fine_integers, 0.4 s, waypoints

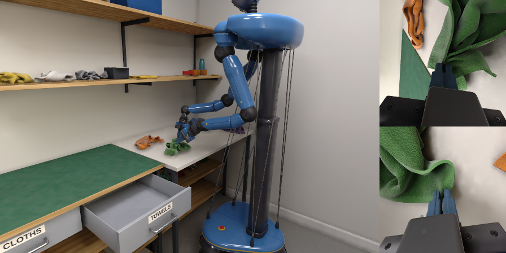R 503 117 849, 5 30 -95, 100 4 6, 7. L 390 265 888, 78 18 -60, -58 -15 -80, 4. Base. Camera -592 1381 1383, 60 -76 -25, -79 -62 1
50252,11742,84851,-20290,-21360,-3707,699,38957,26531,88798,-18304,14297,-7349,428,0,0,0

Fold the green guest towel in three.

49820,9693,88735,-20798,-21882,-4713,208,39965,25521,92194,-18342,14774,-7669,538,-18,10,-1
